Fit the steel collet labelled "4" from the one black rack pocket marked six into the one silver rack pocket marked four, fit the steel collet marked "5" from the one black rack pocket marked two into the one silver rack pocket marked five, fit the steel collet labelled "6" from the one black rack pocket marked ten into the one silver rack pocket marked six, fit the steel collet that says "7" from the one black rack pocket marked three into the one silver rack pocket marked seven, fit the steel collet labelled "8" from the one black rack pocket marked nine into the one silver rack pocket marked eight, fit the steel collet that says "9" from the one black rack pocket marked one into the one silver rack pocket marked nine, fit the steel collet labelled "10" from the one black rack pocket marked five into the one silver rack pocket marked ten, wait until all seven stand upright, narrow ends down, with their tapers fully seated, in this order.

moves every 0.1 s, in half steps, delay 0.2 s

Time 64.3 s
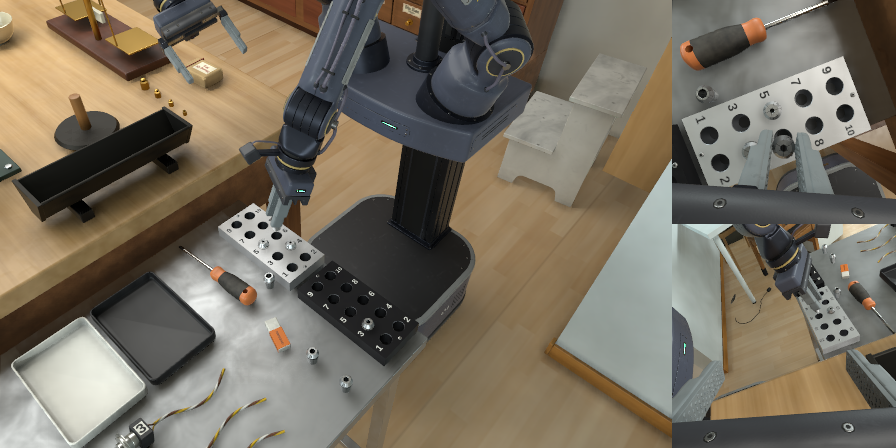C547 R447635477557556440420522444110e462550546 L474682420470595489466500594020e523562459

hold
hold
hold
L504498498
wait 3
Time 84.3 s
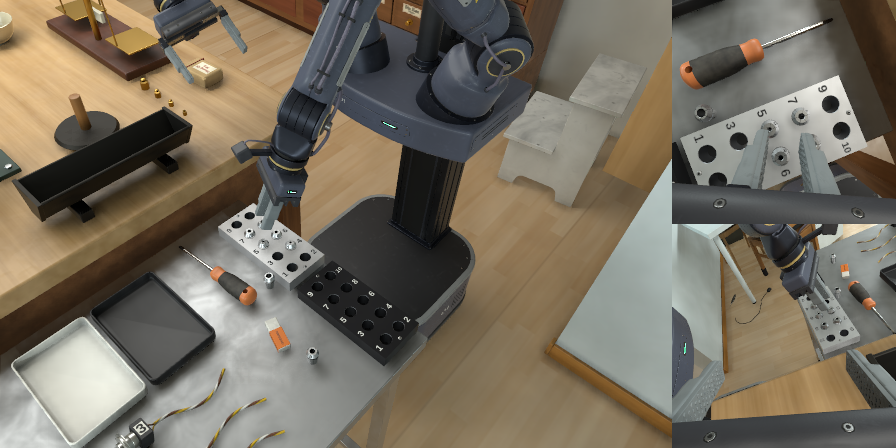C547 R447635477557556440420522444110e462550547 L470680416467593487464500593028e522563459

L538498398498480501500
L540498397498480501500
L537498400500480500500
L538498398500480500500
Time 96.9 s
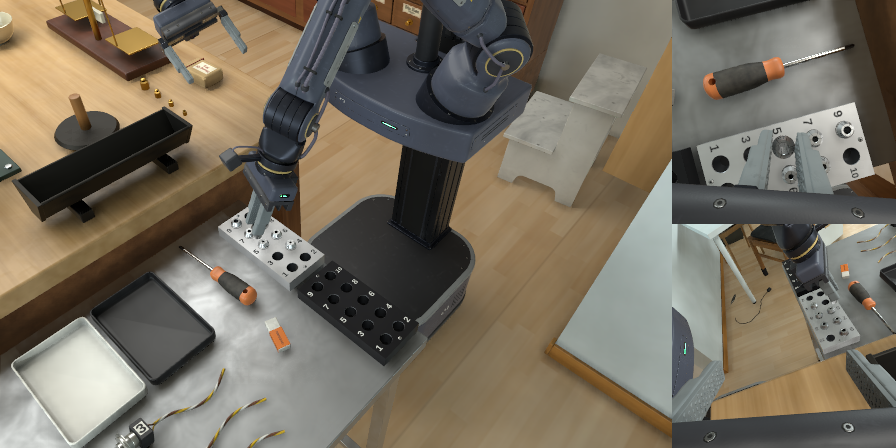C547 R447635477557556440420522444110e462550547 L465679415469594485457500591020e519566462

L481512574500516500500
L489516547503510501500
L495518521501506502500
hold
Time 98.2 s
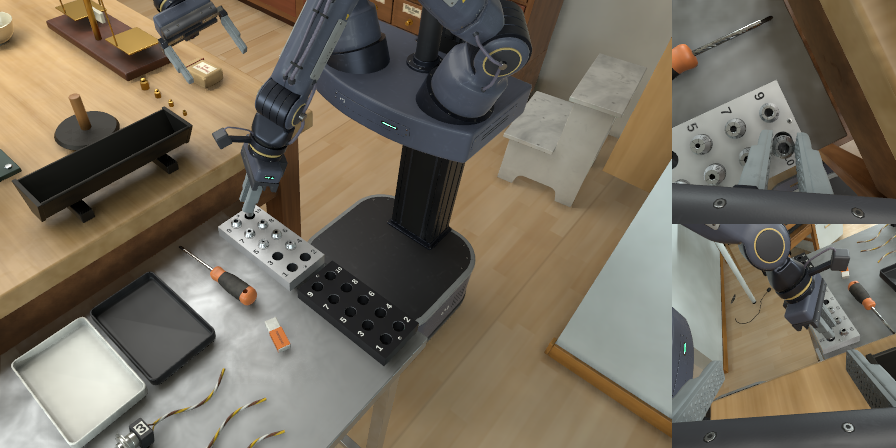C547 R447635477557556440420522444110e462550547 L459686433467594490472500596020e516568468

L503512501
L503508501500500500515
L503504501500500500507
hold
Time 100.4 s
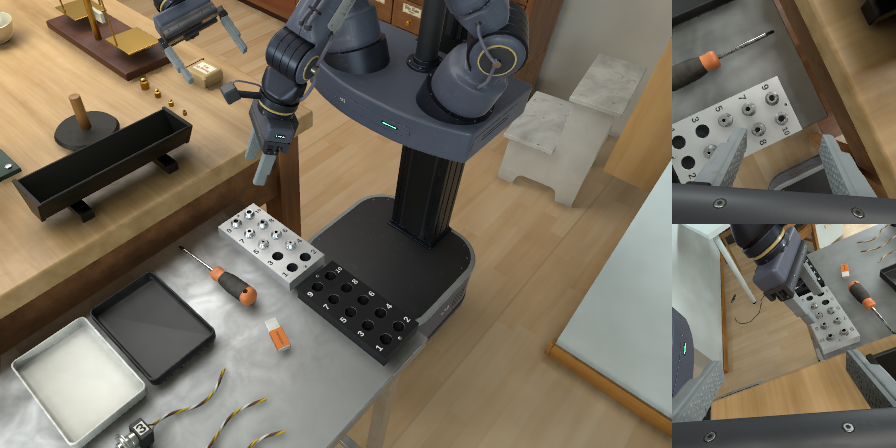C547 R447635477557556440420522444110e462550546 L465664436466594490472500596070e528555478

hold
hold
hold
hold
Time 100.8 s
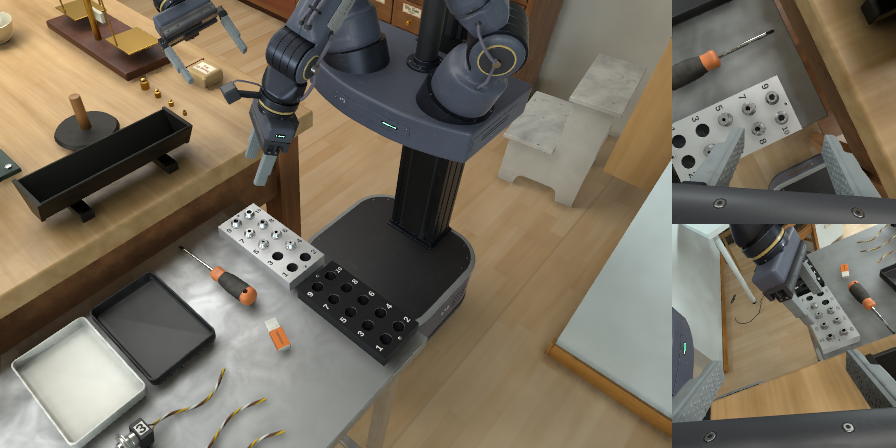C547 R447635477557556440420522444110e462550547 L465664436467594490472500596070e528555478

hold
hold
hold
hold
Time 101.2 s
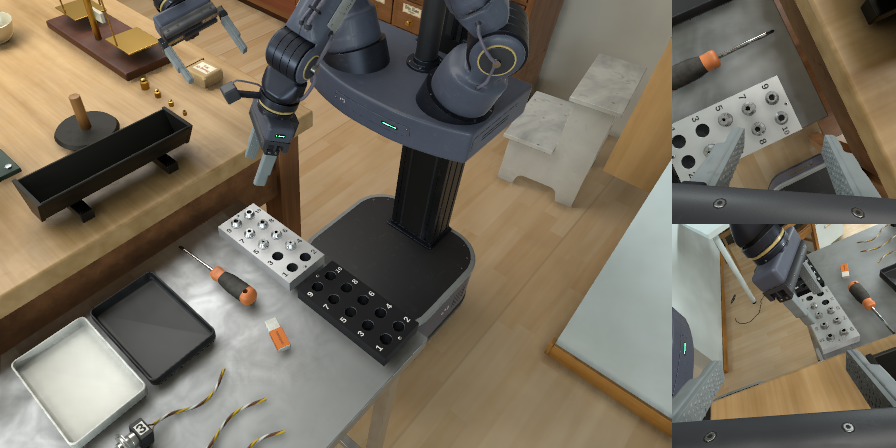C547 R447635477557556440420522444110e462550547 L465664436467594490472500596070e528555478

hold
hold
hold
hold
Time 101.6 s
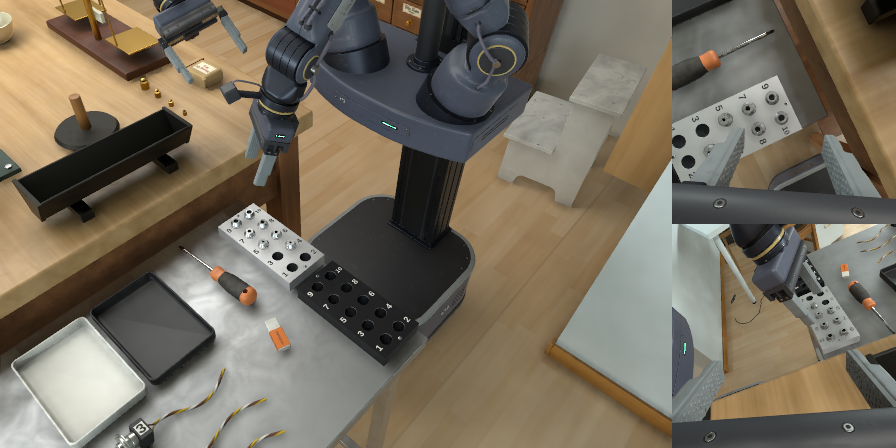C547 R447635477557556440420522444110e462550547 L465664436467594490472500596070e528555478

hold
hold
hold
hold
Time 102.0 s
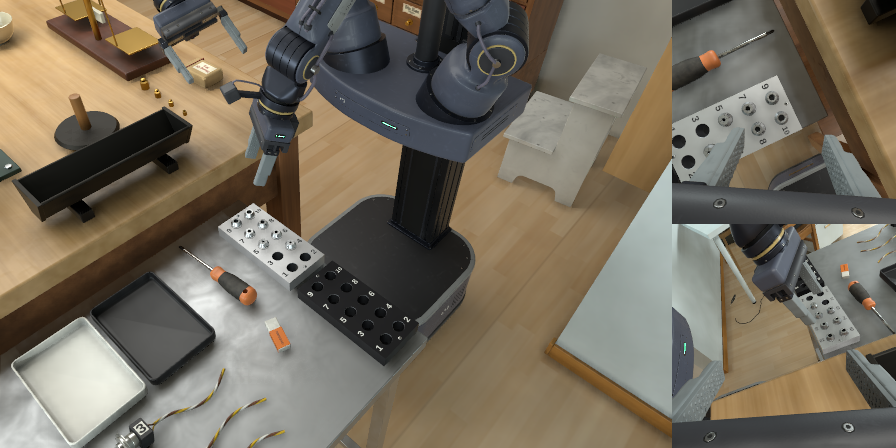C547 R447635477557556440420522444110e462550547 L465664436467594490472500596070e528555478

done
